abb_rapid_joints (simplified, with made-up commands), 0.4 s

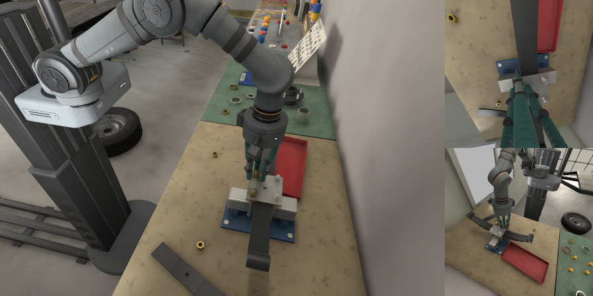R joints 38 -40 53 74 -17 62 -137, 641 -80 161, 0 -1 -100, 84 54 -1, 28. Torso joints 886. Base. Camera 633 -539 669, -14 72 -68, 98 21 2
MoveAbsJ [38.0,-40.2,53.2,73.6,-17.3,62.5,-137.3], v10, fine, tool0;
g_MoveTo 28.0;
Set_torso [886.3];
Set_base [0.0,0.0,0.0];

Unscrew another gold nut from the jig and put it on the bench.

MoveAbsJ [38.5,-40.9,53.8,72.5,-17.4,63.3,-103.4], v20, fine, tool0;
g_MoveTo 28.3;
